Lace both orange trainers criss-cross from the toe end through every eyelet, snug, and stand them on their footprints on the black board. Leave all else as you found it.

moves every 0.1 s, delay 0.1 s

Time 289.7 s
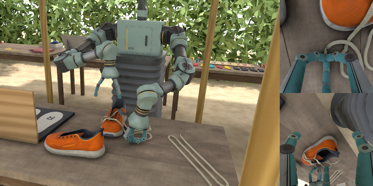C518 R464600549506600493599495516142t500418646i571541646m429541646e396564569 L496632478480598509481487597000t500506634i506495634m494497634e555561524

L506501495493499483500
L505501497493499484500
L504499498494500486500
L503499499494500487500
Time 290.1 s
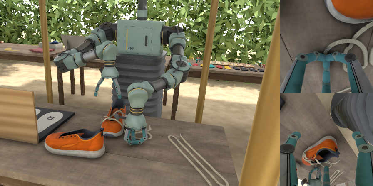C518 R464600549506600493599495516142t500418646i571541646m429541646e396564569 L498633476501600500479500598000t500506634i506495634m494497634e548559524

L503499499496500491500
L501499500498500495500
hold
hold
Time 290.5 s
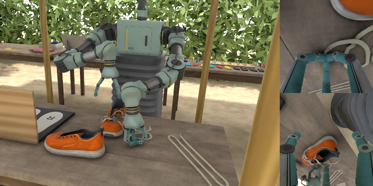C518 R463600549506600493599495516142t500418646i571541646m429541646e396564569 L499633475512599495479508597000t500506634i506495634m494497634e544558524

L501499502
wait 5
R502499501
hold
hold
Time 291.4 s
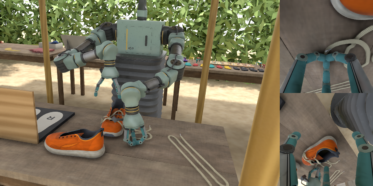C518 R464600549506600493599495516142t500418646i571541646m429541646e396564569 L499633475513599495479508598000t500506634i506495634m494497634e543558524

hold
hold
R491495488500494502500 L500485502
R481493475501488503500 L499472504500500501500
R474492462501484504500 L493465508502500508500
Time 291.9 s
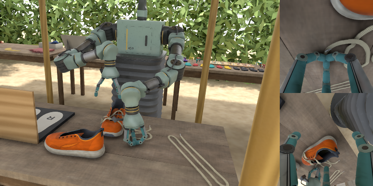C518 R463600548505600493598496517142t500418646i571541646m429541646e397564569 L499633475513599495479508598000t500506634i506495634m495497634e544557524

R473494459502482504500 L487468513505500516500
R476497457501482505500e502494495 L482473518507500523500
R479500455501481505500e504492492 L480474520508500526500
R483503454501482505500e512497489 L479476521508500526500
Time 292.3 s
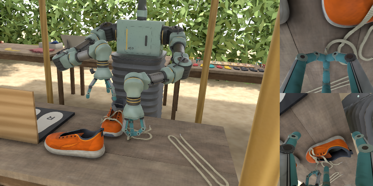C518 R454598535502600497593499536142t500418646i571541646m429541646e395561569 L495623479499600499479501598000t500506634i506495634m495497634e552554522

R486507453502482504500e517500487 L478478521508500525500
R489511453502482504500e523503485 L475486522506500520500
R492514453502481504500 L471494523505500515500
R495517454502481504500e534508483 L468502525503500511500
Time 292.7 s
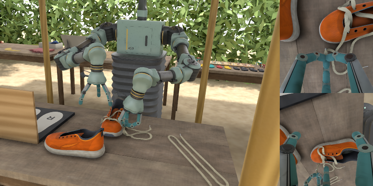C518 R448601519498600499584502555142t500418646i571541646m429541646e399560565 L487615486470595508481486597000t500506634i506495634m495497634e561557523

R498518458502482503500e537510484 L467505524502500509500
R500514471501488502500e528506488 L477505518
Re517504493 L488502511501501503500
R501501497499498501500 L497500504
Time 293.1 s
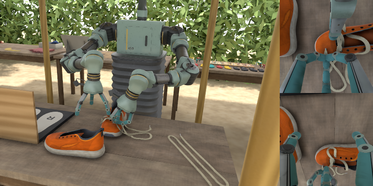C518 R446607504494600502571503571142t500418646i571541646m429541646e409562559 L476617494460591511483480596000t500506634i506495634m495497634e560562525

hold
hold
L500496502
R500499501 L500494504
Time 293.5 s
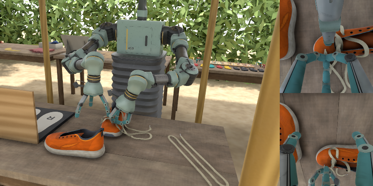C518 R446608503493600501569504572142t500418646i571541646m429541646e410562559 L475617494459591512484480597000t500506634i506495634m495497634e559562525

R500500502 L500492506
L500492507
R499500502 L499494508
R499500502 L499497509
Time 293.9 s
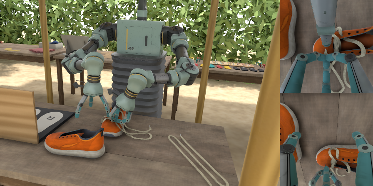C518 R446608503493600501569504572142t500418646i571541646m429541646e410562559 L475615496459591512483480597000t500506634i506495634m495497634e560562525

L500501506
R500500502499501500500 L500505501
R500500502 L499507496
L498508494
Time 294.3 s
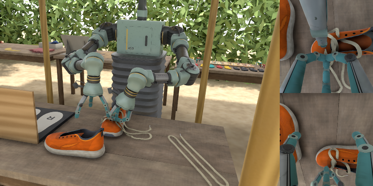C518 R446608504493600501569504572142t500418646i571541646m429541646e410563560 L475616497460591512483480597000t500506634i506495634m495497634e561562525

R499500501 L498508494
R499500501 L499507495
L500504497
hold
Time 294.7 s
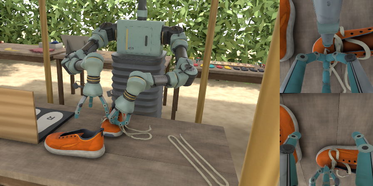C518 R446609504493600501570504571142t500418646i571541646m429541646e410563560 L474619495459591512484480596000t500506634i506495634m495497634e558563525

hold
hold
R504503502500500497500
R507507501499500494500
R510511501499500491500
